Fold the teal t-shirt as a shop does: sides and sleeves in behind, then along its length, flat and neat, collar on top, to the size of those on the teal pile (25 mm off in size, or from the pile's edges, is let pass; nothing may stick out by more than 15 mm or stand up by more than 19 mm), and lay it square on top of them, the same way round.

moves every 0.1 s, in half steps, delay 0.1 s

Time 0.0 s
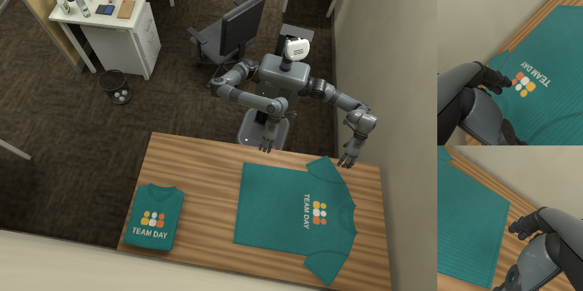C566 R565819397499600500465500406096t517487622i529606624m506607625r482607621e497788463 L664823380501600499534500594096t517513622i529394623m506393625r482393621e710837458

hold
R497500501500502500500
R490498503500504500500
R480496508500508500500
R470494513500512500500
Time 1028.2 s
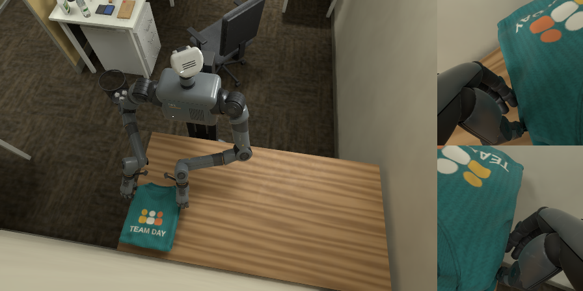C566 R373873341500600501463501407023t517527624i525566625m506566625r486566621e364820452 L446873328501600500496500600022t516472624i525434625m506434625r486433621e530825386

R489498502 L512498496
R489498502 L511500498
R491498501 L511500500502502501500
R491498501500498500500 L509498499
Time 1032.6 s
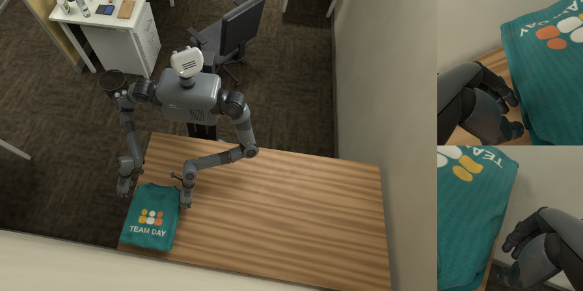C566 R369873342500600501465501406023t517527624i525566625m506566625r486566621e362818453 L448873327482598499496500600022t516472624i525434625m506434625r486433621e538825390

L509498499500500487500
L509498499500502487500
L506498500500502489500
L504498499501502490500
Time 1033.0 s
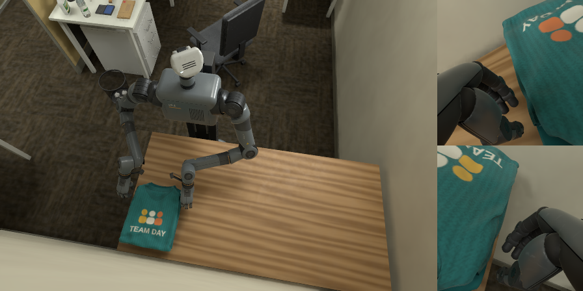C566 R368873342500600501465501406023t517527624i525566625m506566625r486566621e362818453 L450873327492600500497500600022t516472624i525434625m506434625r486433621e537824388

L503496499501502490500
L500496500501502492500
hold
L500500500499500497500
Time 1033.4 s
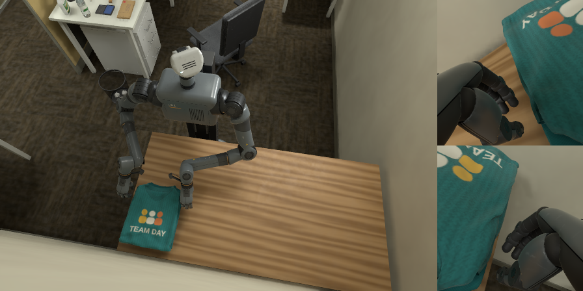C566 R368873342500600501465501406023t517527624i525566625m506566625r486566621e362818453 L451872327499600500498500600022t516472624i525434625m506434625r486433621e535824386

hold
hold
R499496504497498501500t500498500i500502500m500502500r500502500 L503498503t500502500i500498500m500497500r500498500
R497494508495498502500t500492500i501508500m500508500r499508500 L506494506496502501500t500508500i501492500m500492500r499493500
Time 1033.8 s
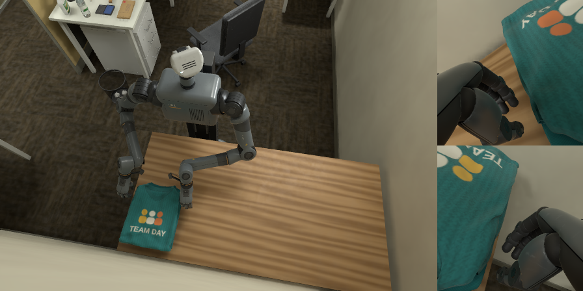C566 R369873342500600501465501406023t517527624i525566625m506566625r486566621e362818453 L451872327500600500498500600022t516472624i525434625m506434625r486433621e535824386

R495490515492496504500t500487500i501513500m500513500r499511500 L514488514491506501500t500513500i501487500m500487500r499489500
R492484523488492504500t500484500i502516500m500515500r499513500 L519484519489510500500t500516500i502484500m500484500r499485500
R491480531483488505500t500487500i501512500m500513500r499513500 L523482525485512501500t500513500i501487500m500487500r499487500
R492480533482488504500 L523480530480512502500e549486517
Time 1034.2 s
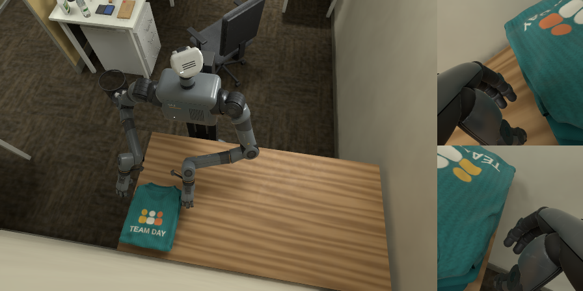C566 R367870345498600495468494405048t517515624i526579625m506579625r485578621e362816459 L454870329500600494502506600047t516485624i526421625m506421625r485422621e540823388

R496482537479488505500i500503500 L520482535478514501500
R502486537478486507500 L511486536478514503500
R506490536477486505500 L508490539478512503500
R508492537477488505500 L506490538478512503500
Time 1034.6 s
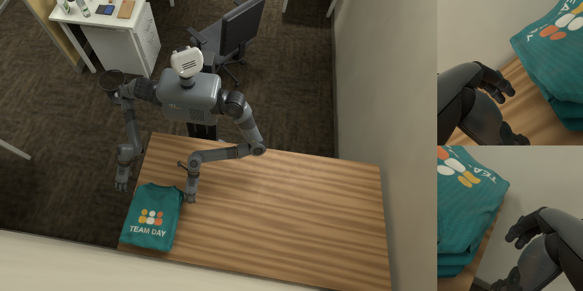C566 R367866352495598479479479405063t517507624i527586625m506586625r484586621e364811473 L458866336497598479512521597062t516492624i527414625m506414625r484414621e549821392

R510492538477488505500 L504492537477512505500
R510492538476488502500 L504494537478512507500
R513496536476488502500 L502494537478512507500
R513498536476490502500 L501496539477512505500e519490511
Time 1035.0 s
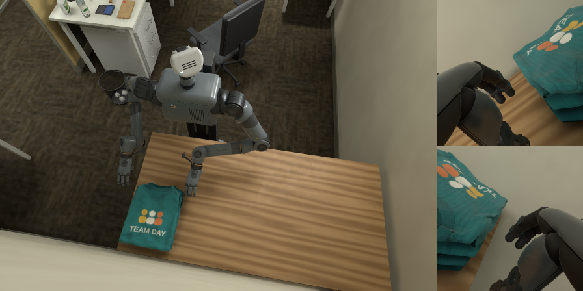C566 R369864359495592462488462408063t516507624i527586625m506586625r484586621e374809486 L458864343492593463520538590062t516493624i527414625m506414625r484414621e555819398

R511500536476490502500 L502500537476510507500
R513500536476490502500 L500500536478510507500
R517502536475490500500 L497504539478510507500
R520506533475490500500 L490504539476510508500
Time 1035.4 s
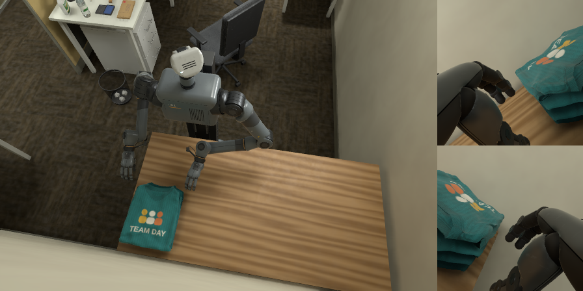C566 R371863367497584446496446416063t517507624i527586625m506586625r484586621e389808494 L458863351484584449525554580062t516493624i527414625m506414625r484414621e559817401

R525508532475490500500 L484508539478510509500
R532510530475490500500 L478510539478508509500
R537512528475492498500 L473512541478508509500
R539514529477492498500 L471512541478508509500
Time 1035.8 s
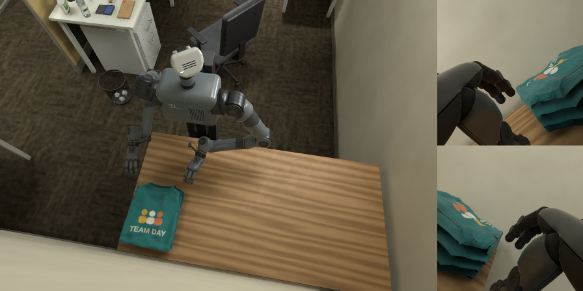C566 R377864373502572431502431428063t517507624i527586625m506586625r484586621e401808496 L455864360475573436526569568062t516493624i527414625m506414625r484414621e558819403

R536512523481494500500 L473512535482508509500
R530512517484494498500 L475512527487506506500
R519510511490496499500 L483508517492502506500
R511506506494498500500 L488504511495502502500
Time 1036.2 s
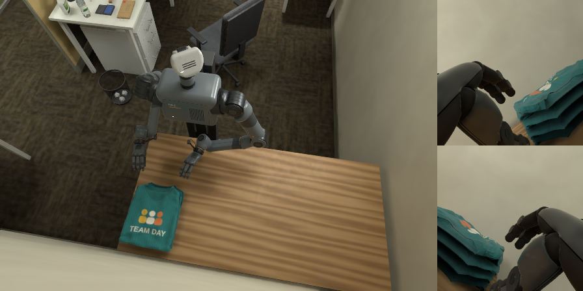C566 R385866378506561421505420440063t517507624i527586625m506586625r484586621e408809496 L449867367467561428525579556062t516493624i527414625m506414625r484414621e552824404

R506502502 L494502504
hold
R500500500 L502500501500500500500
hold
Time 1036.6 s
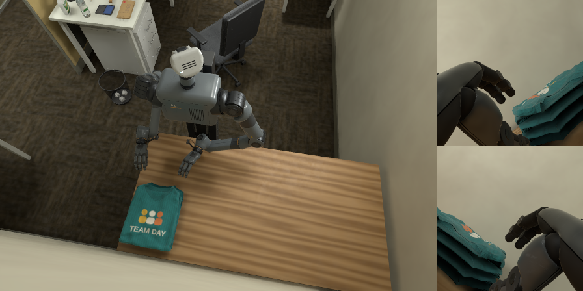C566 R386867379507558419505419442063t517507624i527586625m506586625r484586621e409810495 L447867368466559427525581554062t516493624i527414625m506414625r484414621e550825405

Rt500501500i500497500m500497500r500497500 L500500500
R499494496503500499500t500507500i499492500m500491500r501492500
R499488491506500500500t500510500i499488500m500488500r501488500
R498478482513498500500t500510500i500495500m500495500r500495500
R495466473519498500500t500502500i500495500m500496500r500495500
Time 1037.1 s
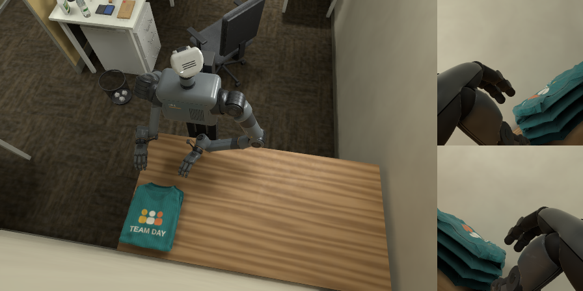C566 R386866378507560420505420440050t517513624i526578625m506578625r485579621e408809496 L447867368466559427525581553062t516493624i527414625m506414625r484414621e550825405

R492456463525500502500t500503500
R491452452528500504500i500498500
R490456445529500502500t501511498i500494499m500496499
R489466441527500501500t500503500i500499500m500499500
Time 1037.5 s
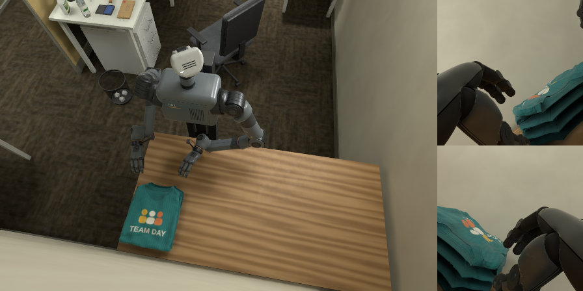C566 R385858371506573432507432427040t517518624i526574625m506575625r485574621e398806498 L447867368466559427525581553062t516493624i527414625m506414625r484414621e550825405

R489480437527500503500t500499500i500501500
R489490435525502502500
R489494428525502502500t500498500
R491496425525502502500
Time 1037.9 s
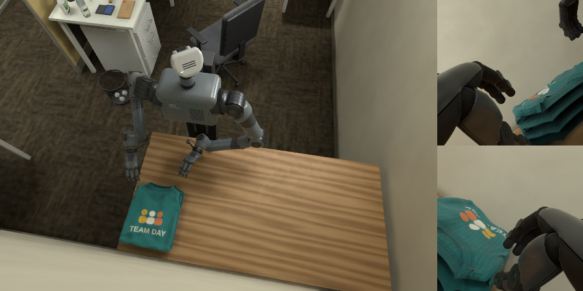C566 R383854358505585448507448415037t517520624i526573625m506573625r485574621e373805488 L447867368466559427525581553062t516493624i527414625m506414625r484414621e550825405

R489498422523504502500
R490498420523506502500
R491496418520506503500
R489494418520504503500
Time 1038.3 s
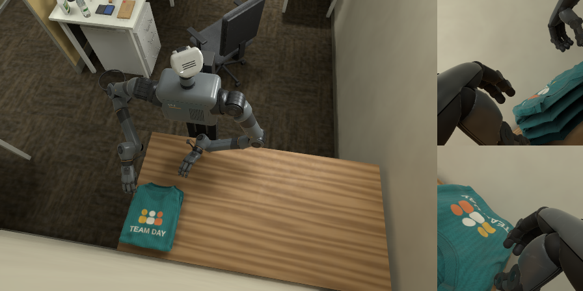C566 R381854341503593464505464407038t517520624i526574625m506573625r485574621e352803465 L447867368466559427525581554062t516493624i527414625m506414625r484414621e550825405

R491496418519504500500
R493496419517504500500
R493496419513504500500
R493496419513504500500
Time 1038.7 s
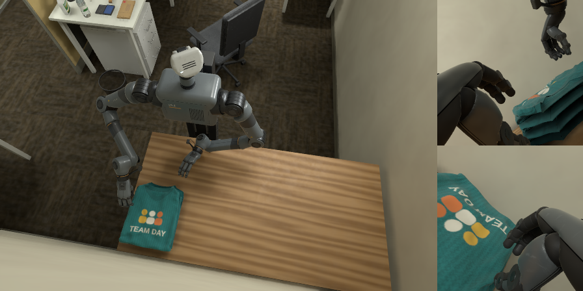C566 R378854324501598478502478402038t517520624i526574625m506573625r485574621e344801441 L447867368466559427525581554062t516493624i527414625m506414625r484414621e550825405

R493500419511504500500
R493504417511504500500
R493506419511504500500
R493508419508502501500
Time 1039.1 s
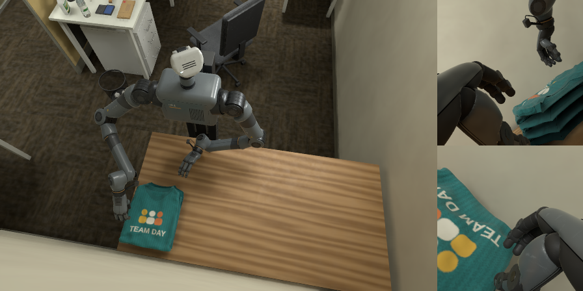C566 R376854307501599488499488401038t517520624i526574625m506573625r485574621e347802422 L447867368466559427525581554062t516493624i527414625m506414625r484414621e550825405

R493512423508502501500
R494514428508502501500
R495518437506502500500
R495524447506502500500
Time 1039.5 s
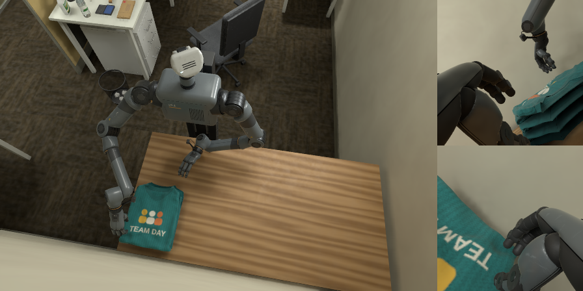C566 R375857290501600495497495400038t517520624i526574625m506573625r485574621e354801404 L447867368466559427525581554062t516493624i527414625m506414625r484414621e550825405

R497532461504500499500
R497538471504500501500
R497530484
R499518491500500500500
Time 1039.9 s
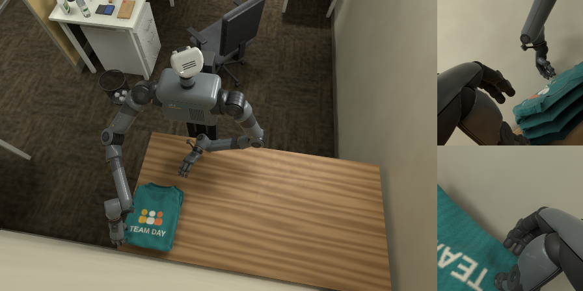C566 R374864281501600500497500400038t517520624i526574625m506573625r485574621e362801393 L447867368466559427525581554062t516493624i527414625m506414625r484414621e550825405

R499508496500500500500
hold
hold
R501502503
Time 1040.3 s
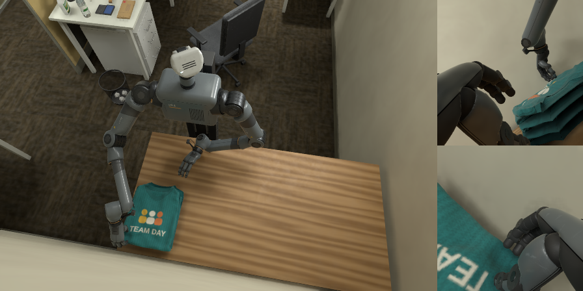C566 R374866279500600500497500400038t517520624i526574625m506573625r485574621e364801391 L447867368466559427525581554062t516493624i527414625m506414625r484414621e550825405

R500504500
R500506500
R500506500
R500508500
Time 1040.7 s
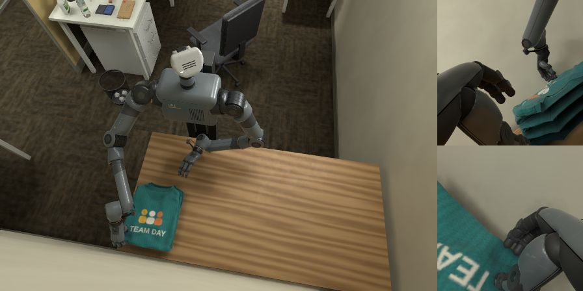C566 R374867279500600500497500400038t517520624i526574625m506573625r485574621e364802391 L447867368466559427525581554062t516493624i527414625m506414625r484414621e550825405

R500508500
R502506501
R500506500
R500508500
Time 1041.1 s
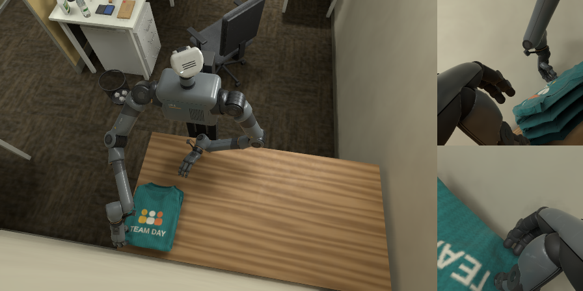C566 R374869279500600500497500400038t517520624i526574625m506573625r485574621e365802391 L447867368466559427525581554062t516493624i527414625m506414625r484414621e550825405

R500508500
R499508502
R499508502
R500506500
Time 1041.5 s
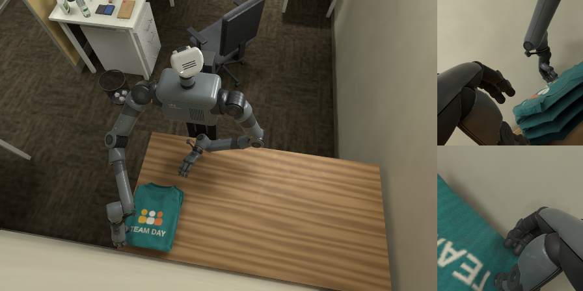C566 R374870279500600500497500400038t517520624i526574625m506573625r485574621e365803391 L447867368466559427525581554062t516493624i527414625m506414625r484414621e550825405

R500504500
R500504500
R500506500m500501499
R500506500
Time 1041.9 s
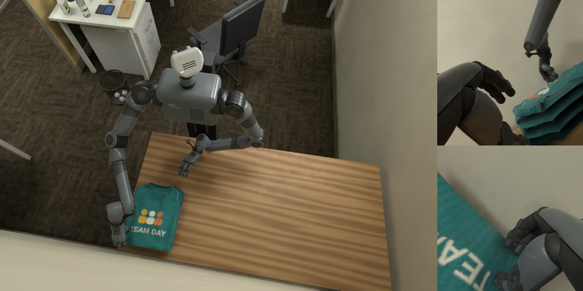C566 R374871279500600500497500400038t517520624i526574625m506573625r485574621e366803391 L447867368466559427525581553062t516493624i527414625m506414625r484414621e550825405

R500506500
hold
hold
R500506500m500500501
R500508500
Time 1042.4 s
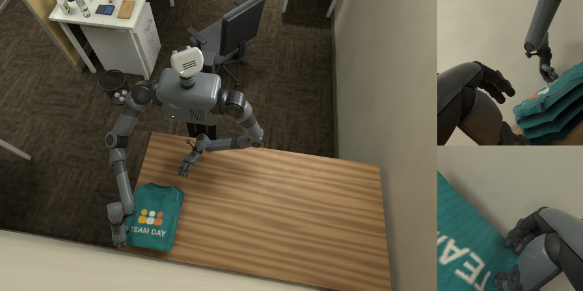C566 R374871279500600500497500400038t517520624i526574625m506574624r485574621e366803391 L447867368466559427525581553062t516493624i527414625m506414625r484414621e550825405

hold
Rm500499500
R499508502
hold
hold
R500508500t501501500
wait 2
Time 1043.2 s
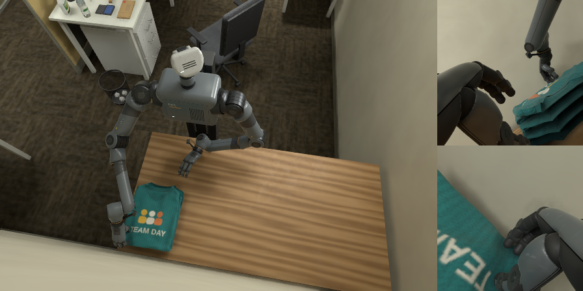C566 R374872279500600500497500400038t517520624i526574625m506574625r485574621e366803390 L447867369466559427525581553062t516493624i527414625m506414625r484414621e550825405

R501504503
R501498503
R499488502
R500476500i500500501
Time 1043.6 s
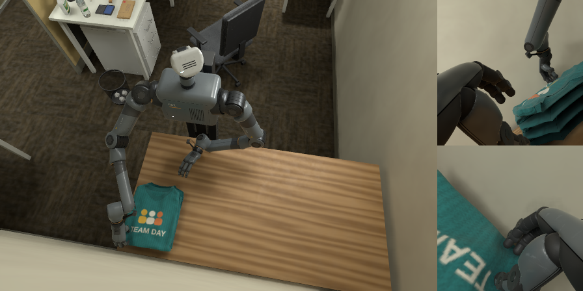C566 R374871279500600500497500400037t517520624i526574625m506574625r485574621e366803391 L447867368466559427525581553062t516493624i527414625m506414625r484414621e550825405

R500470500
R500468500i500499500
R502470501t499499500i500500499
R502470501
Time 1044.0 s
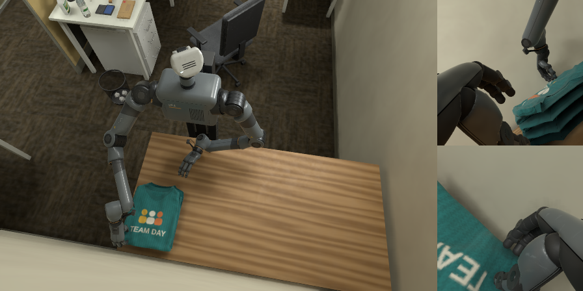C566 R374866280500600500497500400037t517520624i526574625m506573625r485574621e364802392 L447867368466559427525581554062t516493624i527414625m506414625r484414621e550825405

R498476499
R500484500
hold
R500498500
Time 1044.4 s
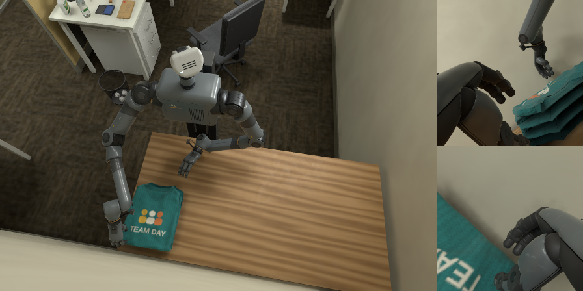C566 R374861280500600500497500400038t517520624i526574624m506573625r485574621e362800392 L447867368466559427525581554062t516493624i527414625m506414625r484414621e550825405

hold
hold
R505500504
R511500510
R521502518
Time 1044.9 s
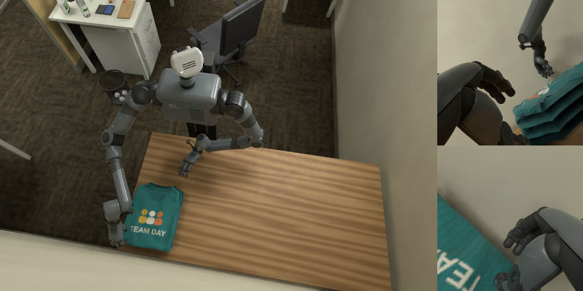C566 R374860280500600500497500400038t517520624i526574624m506573625r485574621e362801392 L447867368466559427525581554062t516493624i527414625m506414625r484414621e550825405

R531502526
R538506530
R540506531
R535510527
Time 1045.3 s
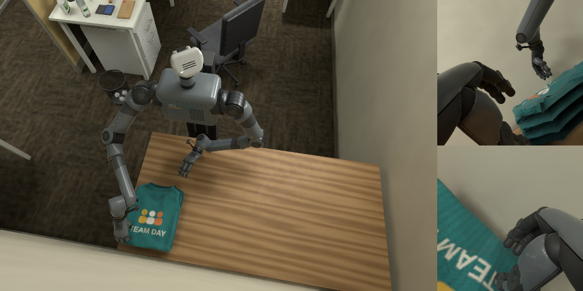C566 R380861285500600500496500400038t517520624i526574624m506573625r485574621e360803397 L447867368466559427525581554062t516493624i527414625m506414625r484414621e550825405

R524514523499500502500
R516524516
R507532511
R501528504
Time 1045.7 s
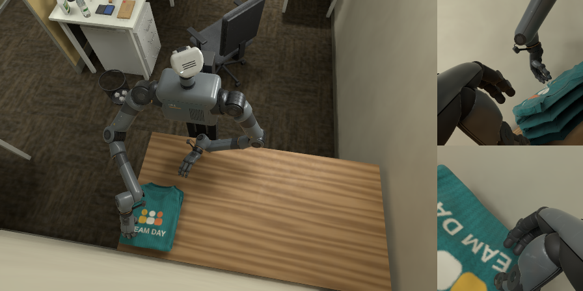C566 R386864290500600499497499400038t517520624i526574624m506573625r485574621e361806400 L447867368466559427525581554062t516493624i527414625m506414625r484414621e550825405

R499522502
R499512502
hold
hold
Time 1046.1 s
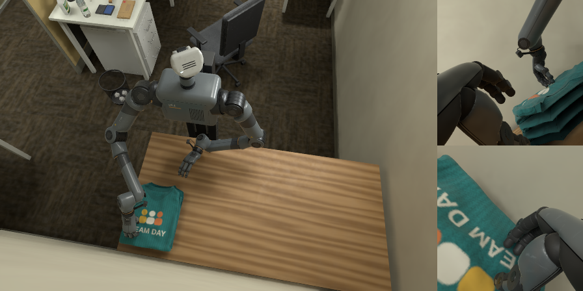C566 R386869291500600500497499400038t517520624i526574624m506573625r485574621e362808401 L447867368466559427525581554062t516493624i527414625m506414625r484414621e550825405

hold
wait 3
R500504500
R500506500
R500508500
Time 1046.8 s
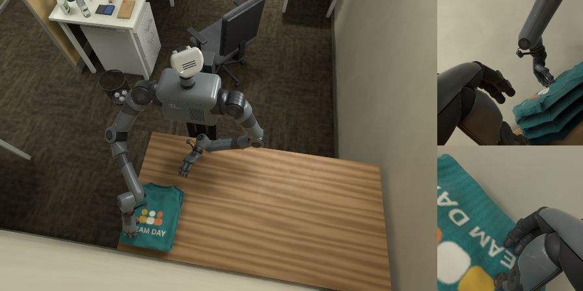C566 R386869291500600499497499400038t517520624i526574624m506573625r485574621e362808401 L447867368466559427525581554062t516493624i527414625m506414625r484414621e550825405

R500508500
R500508500m500501500
R500508500
hold
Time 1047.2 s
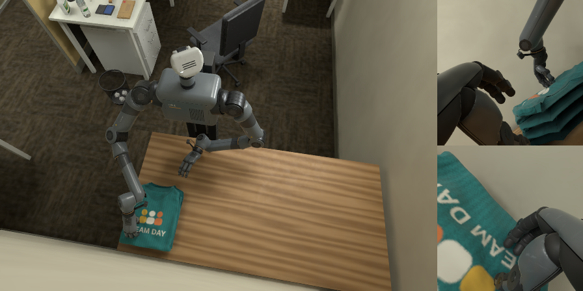C566 R386871291500600499497499400038t516520624i526574624m506573624r485574621e362809401 L447867368466559427525581553062t516493624i527414625m506414625r484414621e550825405

R500506500
hold
R500506500t501500500
R500506500m500502501
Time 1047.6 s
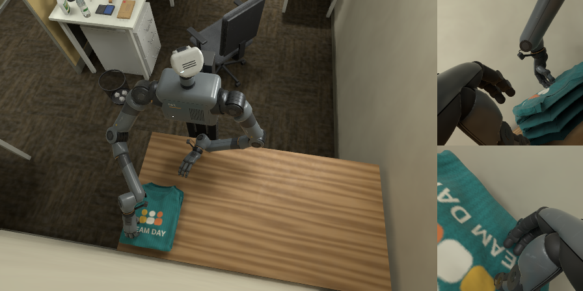C566 R386871291499600499497499400038t516519624i526574624m506573624r485574621e363809401 L447867368466559427525581553062t516493624i527414625m506414625r484414621e550825405

R500508500
hold
Rt500501500
R500508500m500502501
hold
Ri500500501
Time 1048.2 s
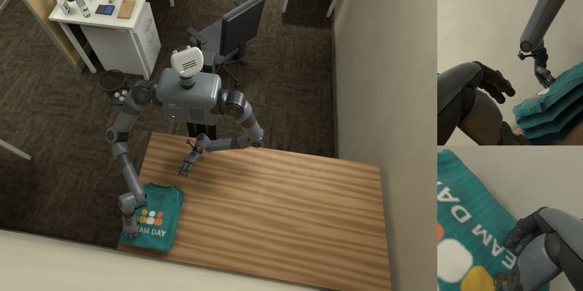C566 R386872291499600499497499400038t517519624i526574624m506573624r485574621e363809401 L447867369466559427525581553062t516493624i527414625m506414625r484414621e550825405

hold
Rm500503501
Rt501501500
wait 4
R499500502i500501499
R499490502
R497474503t500501500m500503501
R492460506m500502501
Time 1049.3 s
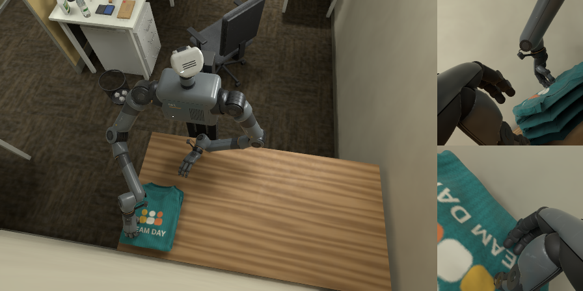C566 R386871291500600499497499400038t517520624i526574624m506575625r485574621e362809401 L447867368466559427525581553062t516493624i527414625m506414625r484414621e550825405

R488464511m500500501
R482478515501500498500t500499500i500499500m500498499
R466492524501500496500
R453498532502500494500m500498499
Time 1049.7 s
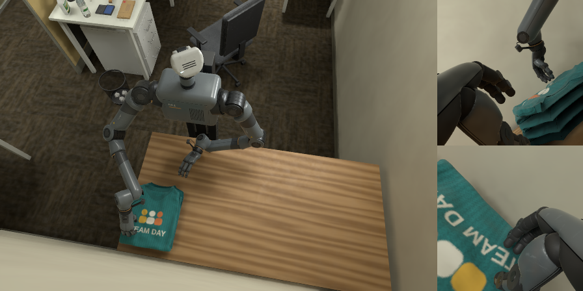C566 R384864293500600499497499400038t517520624i526574624m506576626r485574621e358807403 L447867368466559427525581553062t516493624i527414625m506414625r484414621e550825405

R457500531
R467502527501500496500
R483516517
R495528509
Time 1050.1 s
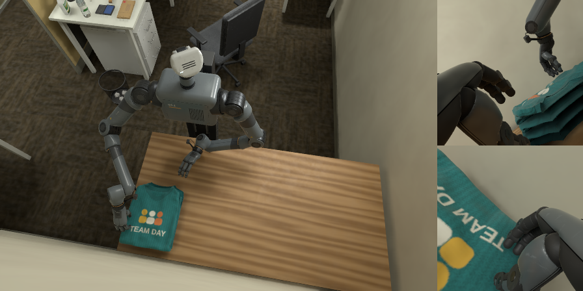C566 R375864299503600500497501400038t517520624i526573624m506574625r485574621e353805410 L447867368466559427525581553062t516493624i527414625m506414625r484414621e550825405

R501530503
R502522501
R499512502
hold
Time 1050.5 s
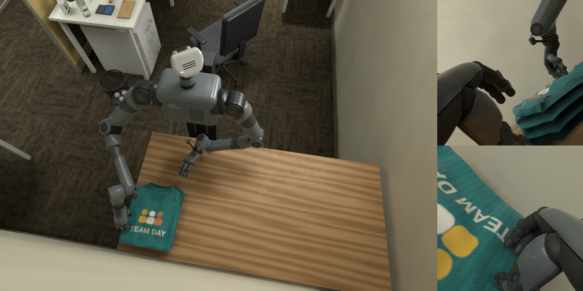C566 R374869300503600501497501400037t517520624i526573624m506573624r485574621e354806411 L447867368466559427525581554062t516493624i527414625m506414625r484414621e550825405

R500502500
hold
Rm500501500
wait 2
R500504500
R500506500
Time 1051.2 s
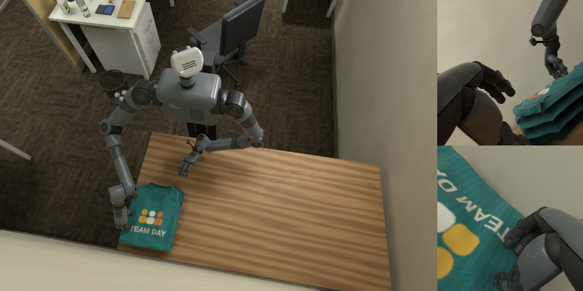C566 R374870301503600501497501400037t517520624i526573624m506573624r485574621e354806411 L447867368466559427525581554062t516493624i527414625m506414625r484414621e550825405

R500506500m500501501
R500506500
hold
R502504501
